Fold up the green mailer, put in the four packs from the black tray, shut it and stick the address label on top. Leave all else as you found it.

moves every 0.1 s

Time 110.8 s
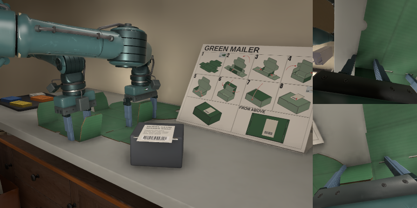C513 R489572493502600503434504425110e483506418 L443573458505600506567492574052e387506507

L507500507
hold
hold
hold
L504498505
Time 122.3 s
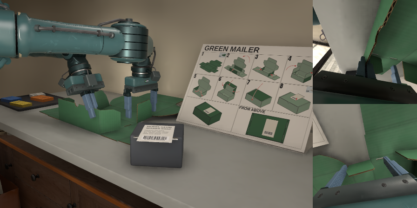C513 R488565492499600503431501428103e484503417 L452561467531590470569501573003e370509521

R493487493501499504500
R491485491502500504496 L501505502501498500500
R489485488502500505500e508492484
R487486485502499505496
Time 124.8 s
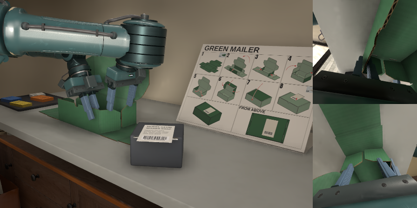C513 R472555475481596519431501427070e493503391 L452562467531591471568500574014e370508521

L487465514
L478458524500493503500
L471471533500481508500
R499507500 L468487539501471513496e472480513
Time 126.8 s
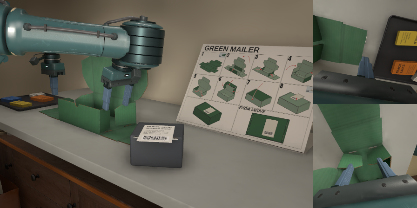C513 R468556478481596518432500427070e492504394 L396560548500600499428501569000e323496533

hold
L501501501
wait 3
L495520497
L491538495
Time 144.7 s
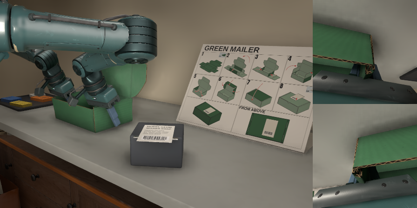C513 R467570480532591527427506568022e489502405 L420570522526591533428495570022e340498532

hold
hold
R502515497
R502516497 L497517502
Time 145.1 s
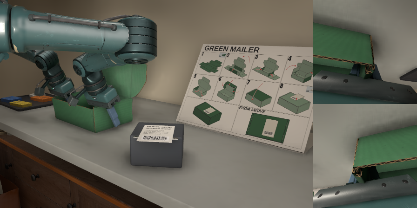C513 R467570480532591527427505568022e489502405 L420571522525591533428495570022e340498532

R502517497 L497518502
R502518497
hold
hold
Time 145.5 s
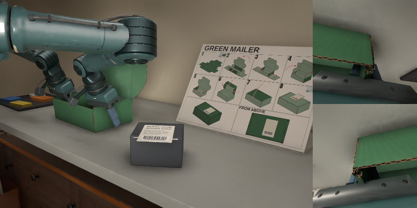C513 R467571480531591527427505568022e489502405 L420571522525591533428495570022e340498532

hold
hold
hold
hold
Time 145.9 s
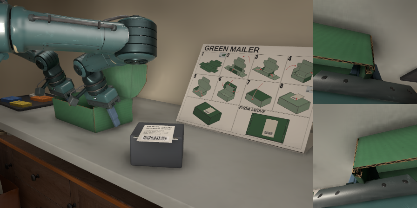C513 R467571480531591527427505568022e489502405 L420571522525591533428495570022e340498532

hold
hold
hold
hold
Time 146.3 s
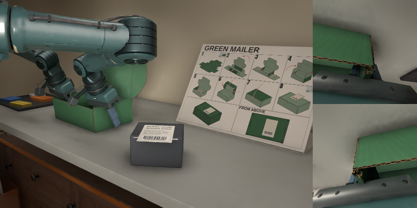C513 R467571480531591527427505568022e489502405 L420571522525591533428495570022e340498532

hold
hold
R502518497 L496519502
R502520497 L496520502
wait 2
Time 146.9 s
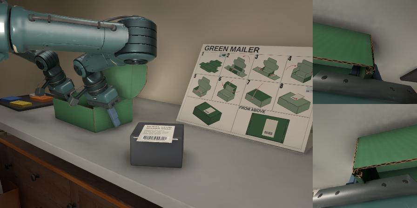C513 R467571480531591527427505568022e489502405 L420571522525591533428495570022e340498532

L496520501
hold
hold
hold
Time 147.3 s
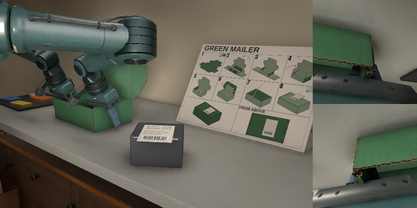C513 R467571480531591527427505568022e489502405 L420571522525591532428495570022e341498532

hold
hold
hold
hold
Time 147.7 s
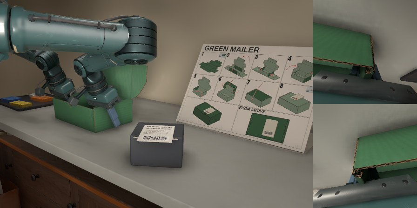C513 R467571480531591527427505568022e489502405 L420571522525591532428495570022e341498532

hold
hold
hold
hold
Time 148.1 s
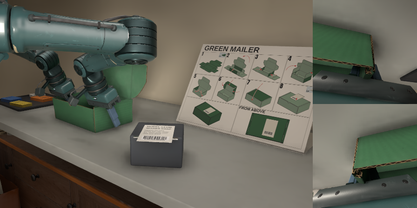C513 R467571480531591527427505568022e489502405 L420571522525591532428495570022e341498532

hold
R502510496
R503501496
R505499496
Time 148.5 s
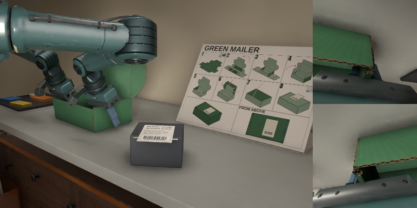C513 R467570480531591526427506568022e489502405 L420571522525591532429495570022e340498532

R506500497
hold
R505504498
R505508499
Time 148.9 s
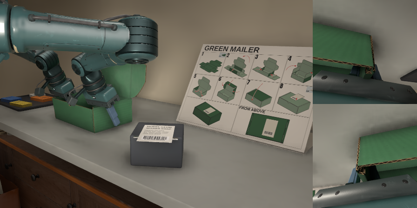C513 R467569479533590528426506567023e489502404 L420571522525591532429495570022e340498532

R505513499500500498500
R505518498
R504521498
R504521497
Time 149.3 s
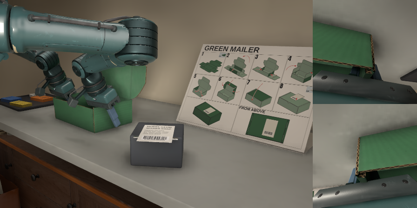C513 R467571480532590529426505567022e489503404 L421571522525591532429495570022e341498532

L495520501
hold
hold
hold
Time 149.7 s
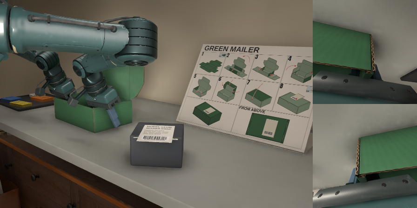C513 R467571480531591528426505567022e489503404 L420571522525591532429495570022e341498532

hold
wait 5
R501505501502501499506 L498505499502500497506e497501500
R498490503502501503508 L500490497498500497508e494492501
R498473504497501507500 L503472498493500501500
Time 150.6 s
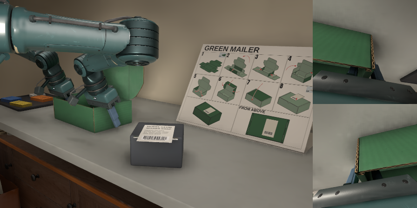C513 R466570480528592528427502568030e490503403 L420570521525592529428497570030e339497532

R498459503490500512500e500475505 L503457498488500508500
R498455501485500515500 L501455499484500513500
R498459500483500516500 L501459498483500515500
R498468500486499513500 L501468498486501512500
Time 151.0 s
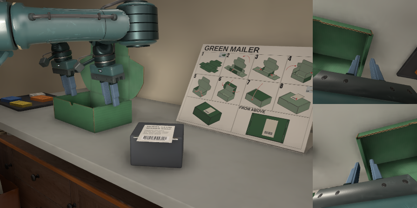C513 R466552480509599509427500568030e489493406 L420552521509599509428500569030e342488532

R498478500491499509500 L500478498490501508500
R499489500495500505500 L499489499495500505500
R500497500497500502500 L500496500
L501500500
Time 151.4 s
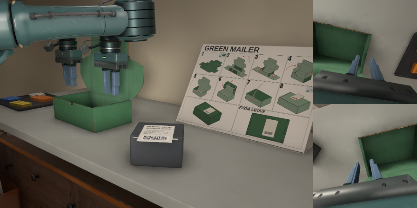C513 R465545480500600500426500568030e488491409 L420546520500600500428500570030e346486531

R501501500 L500501500500500500500
hold
hold
R500501500
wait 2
R500502500 L499501501
hold
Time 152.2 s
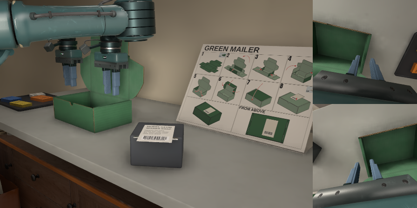C513 R465546480500600500426500568030e488491409 L420546521500600500428500570030e345486531

L500501500
hold
R501499498501498500503 L497500502500500500510
R506493493507488500500 L481496512500498500500e479496503
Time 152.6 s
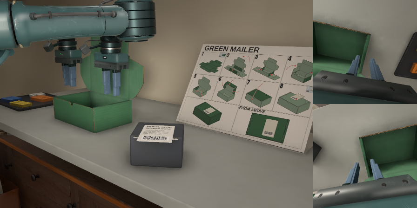C513 R466545480500600501424499565033e488491409 L419546521500600500428500570034e345486531

R512486488514478501500 L463491523500497500520e461494504
R514483485517472501500 L453489528500497500500e452497503
R515483485517471501503 L452490528500497500512e451500500
R515483486517471501500 L453489529500497500500e454500497
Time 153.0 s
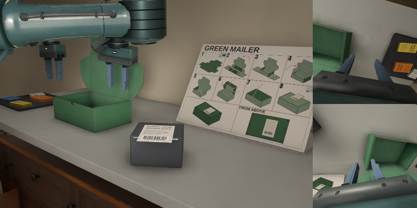C513 R472538474494597524405487529036e493492391 L400541533501600500425501566060e327485532

R515483485517471501500 L452489529500496501511e455500494
R514482485517471501500 L452489529500496501500e458501492
R514483485517470501504 L455491527500497501500e463503491
R515483485517470501500 L472494517e478503494
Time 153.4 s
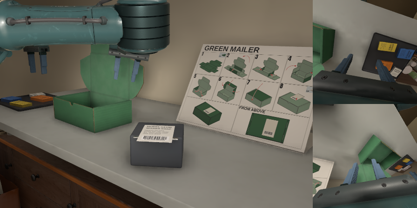C513 R477531467478588541403484483040e493495373 L381537545500600500422500562069e309486529

R516483485517471501500 L490498506e491499497
R516483485517471501500 Le500499500
R515483485517470501504
R514483486517470501500
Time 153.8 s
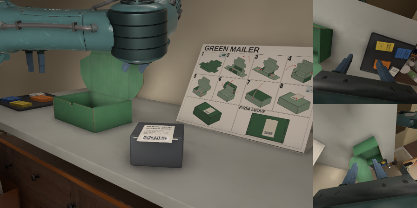C513 R484523461457577548420492441044e492498363 L380536545500600500422500562069e307486529

R513484487516473501500
R508490491510483500500
R503496497504493500500
hold
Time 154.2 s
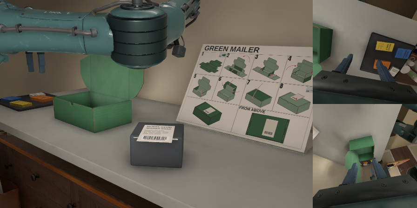C513 R487520458447570547434500425044e492499363 L380536545500600500422500562069e307486529

hold
R500501500
hold
L500499500
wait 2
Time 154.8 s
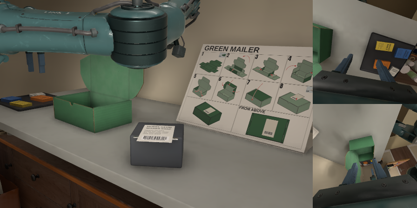C513 R487520458447570547434500425044e492499363 L380536545500600500422500562069e307486529

hold
B498502498
B493509494
B486518490
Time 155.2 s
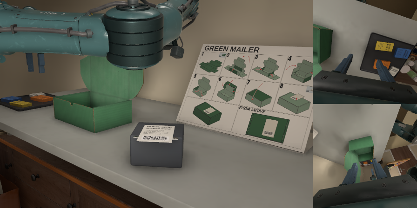C513 R485520456447570548433500426044e490499362 L379536545499600500423500563069e306486529

B482523486
B482523486
B487518489
B493509495
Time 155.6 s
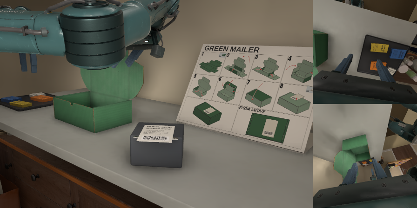C513 R475520453449570549430500428044e477499359 L373536545500600500425500566069e299486532

hold
hold
hold
hold
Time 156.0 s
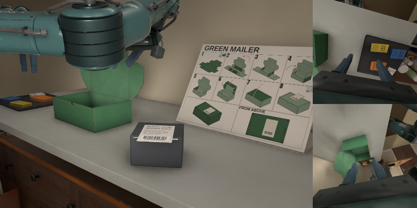C513 R475520453449570549430500428044e476499358 L373536545500600500425500566069e299486532

hold
hold
L486496509500500500512
L472492519500500500524
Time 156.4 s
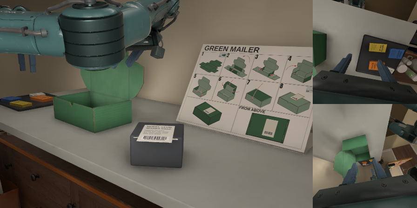C513 R475520453449570549430500428044e476499359 L369535548499600500425500566079e297486532

L465490523
L466490523501500500521
L466490523
L467491522500500500508
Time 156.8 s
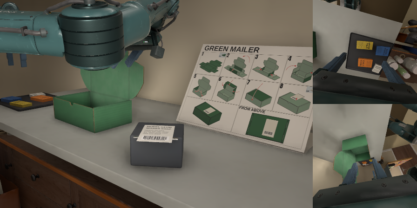C513 R475520453449570549430500428044e476499359 L355531557500600500425500566109e287487528

L474493517
L483495511
L491498506
L496499503
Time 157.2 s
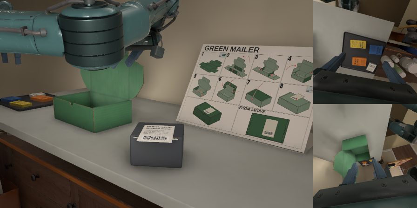C513 R475520453449570549430500428044e476499359 L348529562500600500425500566110e283488526

hold
hold
hold
L507510507501514500493
L514519513501529500486e513497506
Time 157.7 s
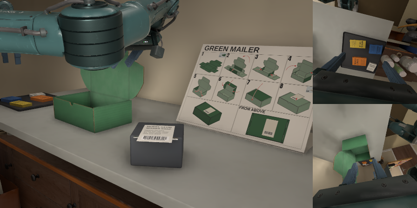C513 R475520453449570549430500428044e476499359 L349530563500600500430500571105e284488527

L518524516500536500500
L518522517501537499492
L517523516501537499500
L517523516501536500493
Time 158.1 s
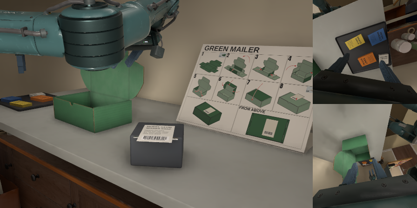C513 R475520453449570549430500428044e476499359 L356540570500600500476500597088e292489530

L518523516501536500500
L518522516501536500493
L517522516501537499500
L516522516501535499497e522505505
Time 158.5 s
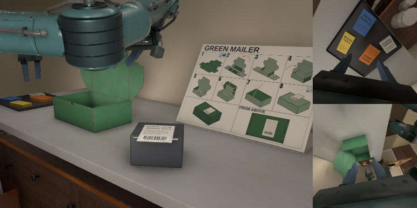C513 R475520453449570549430500428044e476499359 L364550576500600499528501596074e302492534

L513518513501528500500e520503504
L509512508501519500500
L505506504501510500500
L502502502501504500500
